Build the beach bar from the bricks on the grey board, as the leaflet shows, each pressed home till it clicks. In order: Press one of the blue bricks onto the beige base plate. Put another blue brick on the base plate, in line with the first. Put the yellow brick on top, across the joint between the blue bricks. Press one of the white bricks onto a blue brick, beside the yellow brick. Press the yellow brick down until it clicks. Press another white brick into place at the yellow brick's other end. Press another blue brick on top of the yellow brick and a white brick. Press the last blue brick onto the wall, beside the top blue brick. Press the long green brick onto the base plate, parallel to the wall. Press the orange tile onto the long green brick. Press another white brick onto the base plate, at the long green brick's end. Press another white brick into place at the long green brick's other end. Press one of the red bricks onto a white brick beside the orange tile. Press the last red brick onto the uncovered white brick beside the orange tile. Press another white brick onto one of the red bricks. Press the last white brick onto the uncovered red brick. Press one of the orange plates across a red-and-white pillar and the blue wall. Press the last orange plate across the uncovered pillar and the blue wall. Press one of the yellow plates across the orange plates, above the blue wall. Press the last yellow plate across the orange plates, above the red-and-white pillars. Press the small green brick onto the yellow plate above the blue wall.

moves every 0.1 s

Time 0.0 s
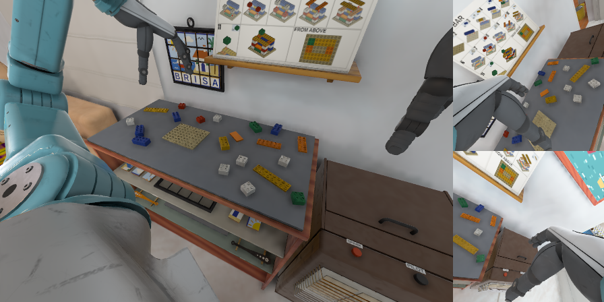C543 R554527288500600500577500564096t515488623i521606624m504606625e579492214 L465533352500600500423500436096t515512623i521394624m504394625e405541323 E550542

hold
B501503502
B502509508
B504518516
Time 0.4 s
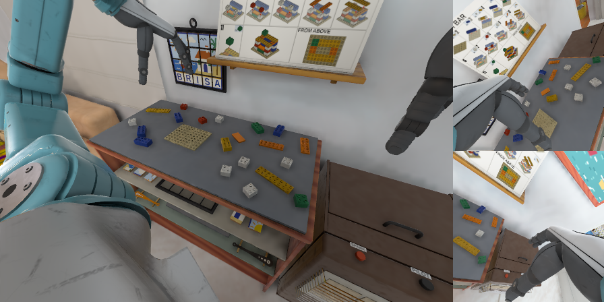C543 R554527288500600500577500564096t515488623i521606624m504606625e579492213 L465533352500600500423500436096t515512623i521394624m504394625e405541323 E550542

B506528524
B509537531
B510545537
B511552543
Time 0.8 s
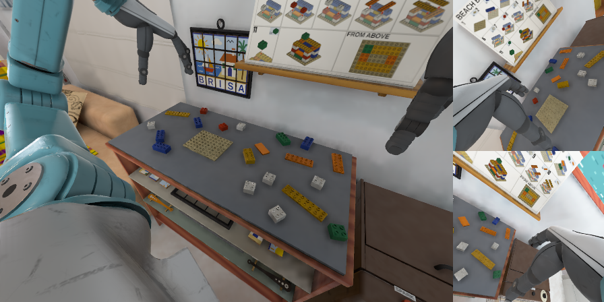C543 R554528288500600500577500564096t515488623i521606624m504606625e580492210 L465533352500600500423500436096t515512623i521394624m504394625e407541321 E550542

B512557548
B512561552
B513565554
B513567556
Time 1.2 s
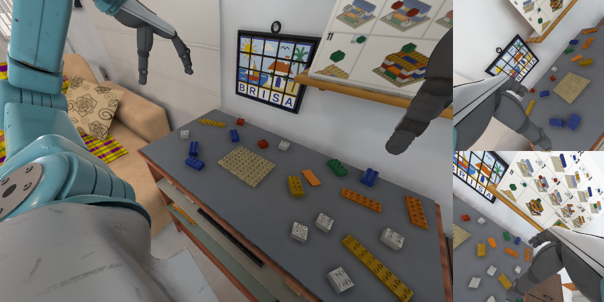C543 R554527288500600500577500564096t515488623i521606624m504606625e580492209 L465533352500600500423500436096t515512623i521394624m504394625e408541321 E550542

B513567557
B513566556
B513564554
B512561551
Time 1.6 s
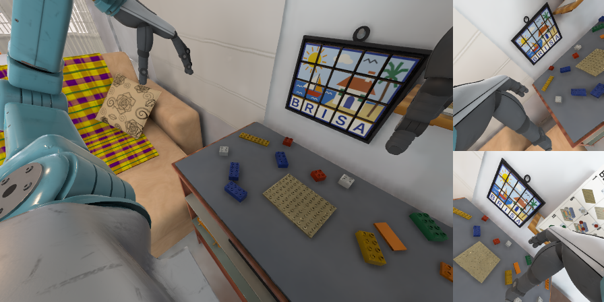C543 R554527288500600500577500564096t515488623i521606624m504606625e580492209 L465533352500600500423500436096t515512623i521394624m504394625e408541321 E550542

B511556548
B510550543
B509543536
B508535529
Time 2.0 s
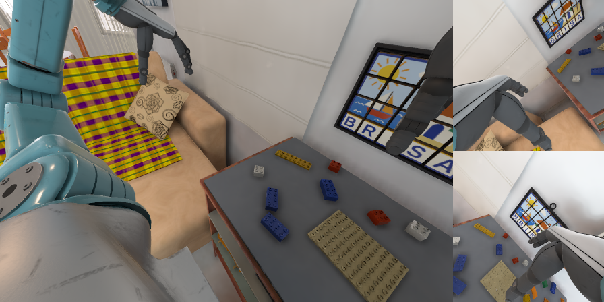C543 R554527288500600500577500564096t515488623i521606624m504606625e580492211 L465533352501600500423500436096t515512623i521394624m504394625e407541321 E550542

B506526523
B504517516
B502508507
hold
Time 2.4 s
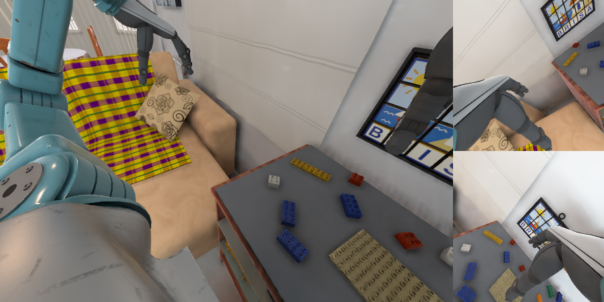C543 R554527288500600500577500564096t515488623i521606624m504606625e579492214 L465533352501600500423500436096t515512623i521394624m504394625e405541322 E550542

hold
hold
hold
hold
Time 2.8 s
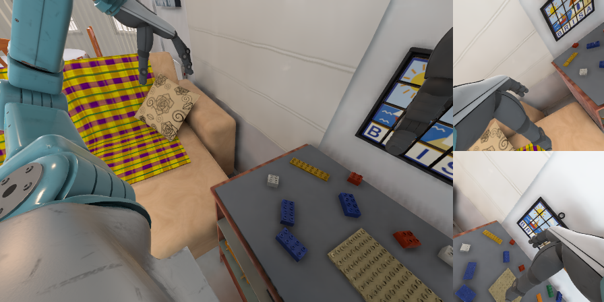C543 R554527288500600500577500564096t515488623i521606624m504606625e579492214 L465533352500600500423500436096t515512623i521394624m504394625e405541323 E550542

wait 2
R499496500 L499497500
R499489499e499495501 L499490499e505496505
R498481498e498489501 L499481498e506489507
R498474499501500499500e496484499 L499473498501500499500e506481506
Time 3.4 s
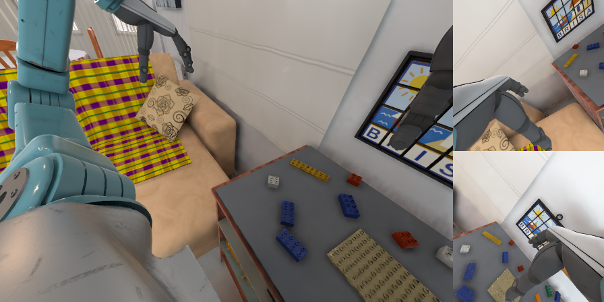C543 R555526289500600500577500564096t515488623i521606624m504606625e579493215 L466532353501600500423500436096t515512623i521394624m504394625e407542325 E550542

R499475499e496484499 L499475499e504480504
R500478500500500500500e496483499 L500478501e502479502
R501479501e496482498 L501479501e499477500
R500480500e496482498 L500479500e498477499
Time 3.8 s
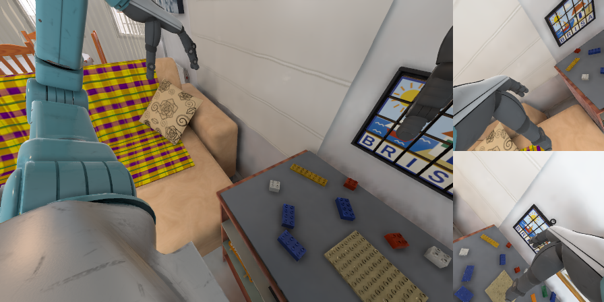C543 R558525292500600501577499564096t515488623i521606624m504606625e581495218 L469531355501600500423501436096t515512623i521394624m504394625e412543329 E550542

R500481500e496482498 L500480500e498478499
R501482501e497483498 L501481501e499479499
R502486502e498485499 L501486501500500501500e498482499
Re500492500 L501493501e500490500
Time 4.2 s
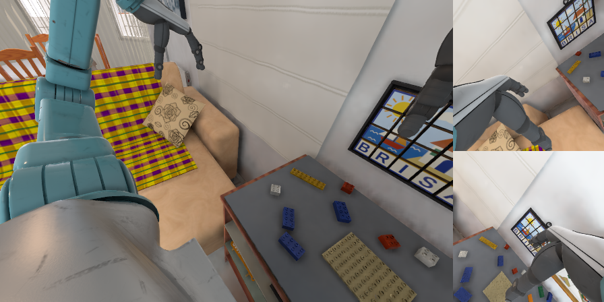C543 R562527294501600501577499564096t515488623i521606624m504606625e582497219 L473533358501600500423501436096t515512623i521394624m504394625e414543331 E550542

R501499501499500501500 L501499501
hold
R500499500500500500500
hold
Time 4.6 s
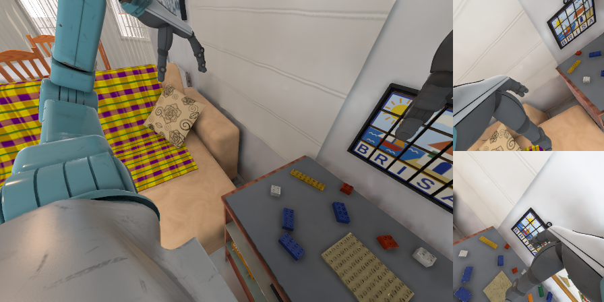C543 R562528295500600499577501564096t515488623i521606624m504606625e583498220 L473534359500600500423500436096t515512623i521394624m504394625e415544331 E550542

hold
E495499
E477497
E448494
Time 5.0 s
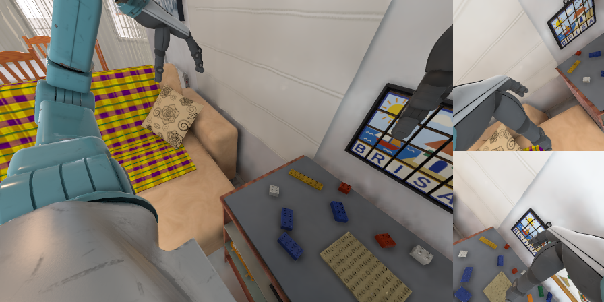C542 R561528296500600500575500566096t515488623i521606624m504606625e583498222 L470534358500600500425500434096t515512623i521394624m504394625e412544329 E549542

E415490
E385487
E364484
E354483
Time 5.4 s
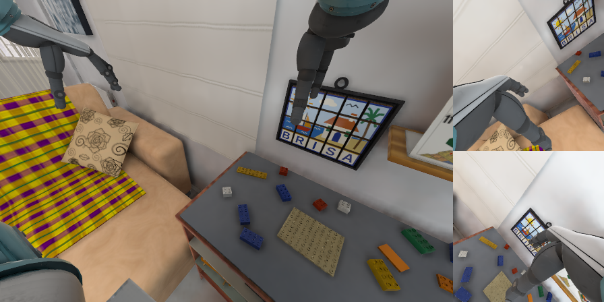C539 R525529315500600500541500591096t515488623i521606624m504606625e577499257 L417535332500600500460500409096t515512623i521394624m504394625e377545282 E524539

E357483
E373485
E399488
E433492
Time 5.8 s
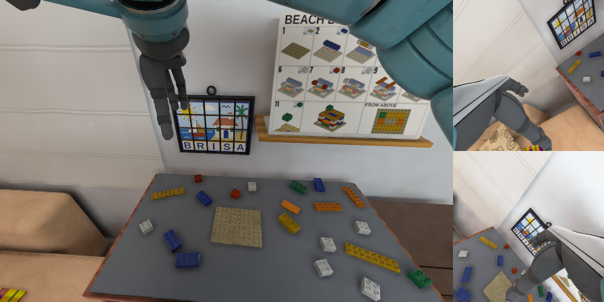C536 R478531315500600500490500599096t515488623i521606624m504606625e552501290 L375537276500600500511500401096t515512623i521394624m504394625e365547212 E494535

hold
hold
hold
hold
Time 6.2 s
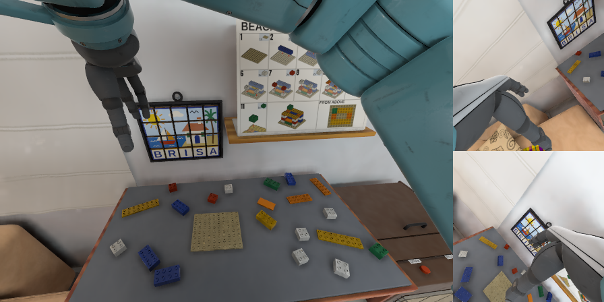C535 R463531309500600500473500596096t515488623i521606624m504606625e540501298 L369537254500600500528500404096t515512623i521394624m504394625e370547189 E484534

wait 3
Lm500502500
Li498500500m500519499
Li496500500m500544485
Li495500500m501556462
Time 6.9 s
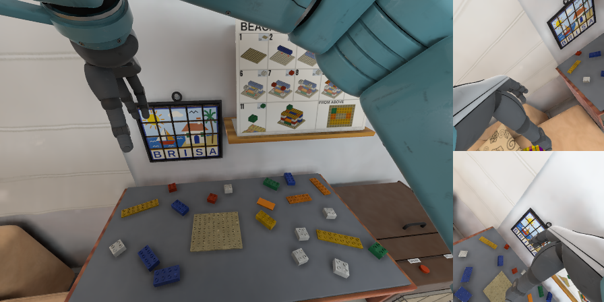C535 R463531309500600500473500596096t515488623i521606624m504606625e540501298 L368537254500600500528500404087t515512623i519395624m504425619e370547189 E484534

Li496500500m502543456
Lm502520467
hold
Lm500502493
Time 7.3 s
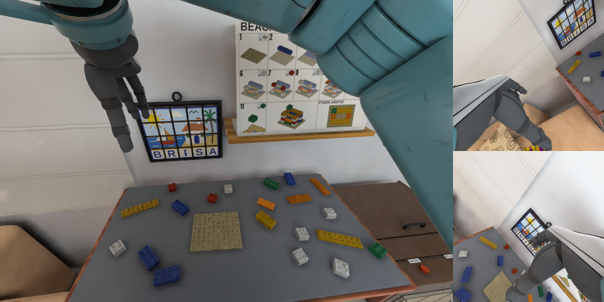C535 R463531309500600500473500596096t515488623i521606624m504606625e540501298 L368537254500600500528500404072t515512623i516395624m506456579e370547189 E484534

Lm500500495
R504502502e506498501 Lm500500496
R512505504e515495501
R525510507e529497505
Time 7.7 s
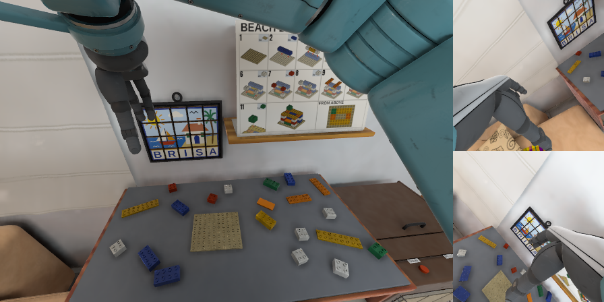C535 R466533311500600500473500596096t515488623i521606624m504606625e542500299 L368537254500600500528500404072t515512623i516395624m506456574e370547189 E484534

R539517511
R549522515
R555526516
R557528516
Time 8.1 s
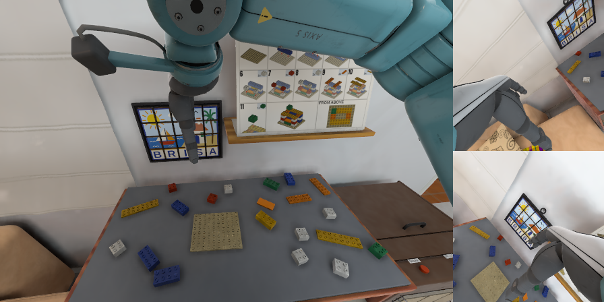C535 R486542316500600500473500596096t515488623i521606624m504606625e562505304 L368537254500600500528500404072t515512623i516395624m506456574e370547189 E484534

R557531516
R556532516
R555533516e559527493
R554534516e557532489
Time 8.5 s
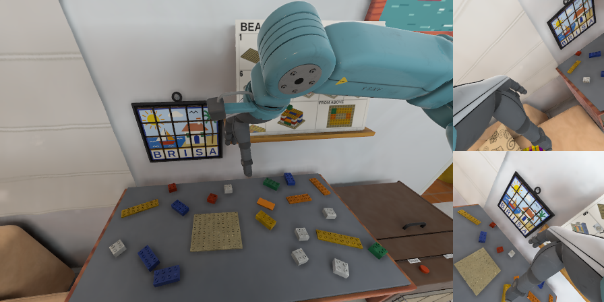C535 R510556323500600500473500596096t515488623i521606624m504606625e587516304 L368537254500600500528500404072t515512623i516395624m506456574e370547189 E484534

R554536515e554537485 L500500500
R553537515500500500500
R552538515
R551539515
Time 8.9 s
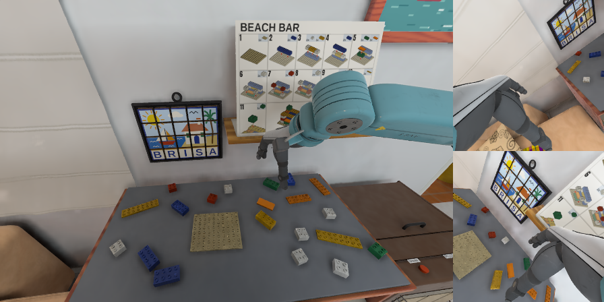C535 R532572329499600500472500596096t515488623i521606624m504606625e609532295 L368537254500600500528500404072t515512623i516395624m506456574e370547189 E484534

R551540515
R550541514
R549542514
R547541514
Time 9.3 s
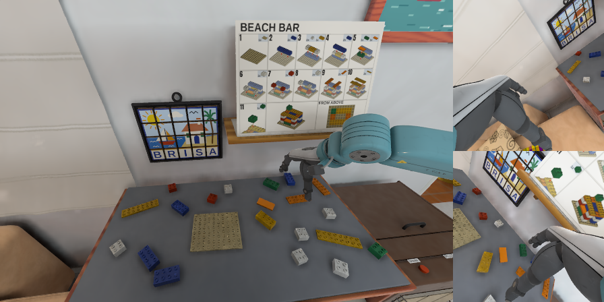C535 R553589335499600500472500596096t515488623i521606624m504606625e624543280 L368537254500600500528500404072t515512623i516395624m506456574e370547189 E484534

R543538513
R535531510
R524522506
R513512503
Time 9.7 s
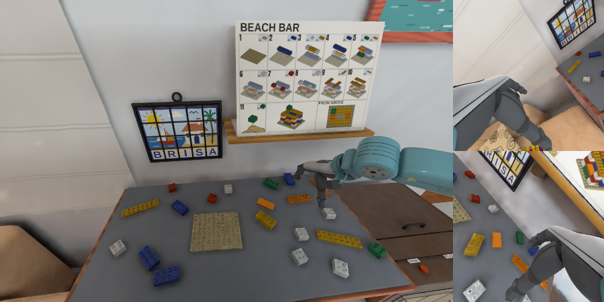C535 R565601339499600500472500596096t515488623i521606624m504606625e629547269 L368537254500600500528500404072t515512623i516395624m506456574e370547189 E484534

hold
hold
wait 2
L500501501500500499500
L500503503
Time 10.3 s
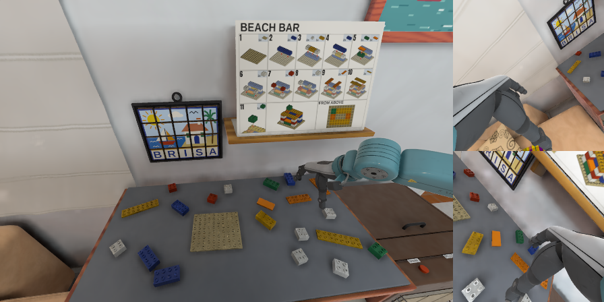C535 R566601339500600500472500596096t515488623i521606624m504606625e629547269 L368537254500600500528500404072t515512623i516395624m506456574e370547189 E484534

L499506505
L499508507500501499500
L500510509e500506503
Re500502500 L500512511500501498500e499509505
